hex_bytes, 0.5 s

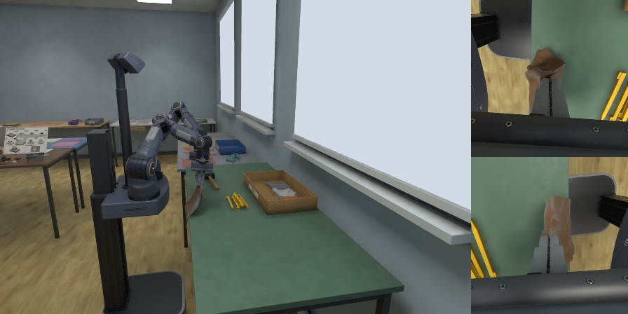R -186 515 1438, -10 99 -2, -98 -10 -19, 2. L -228 516 1647, -8 99 -12, 97 10 20, 2. Base. Camera 688, 0 25 97, 100 0 0

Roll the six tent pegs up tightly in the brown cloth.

80168293A800800800FFF82398593C80A7827F5FFF800800800
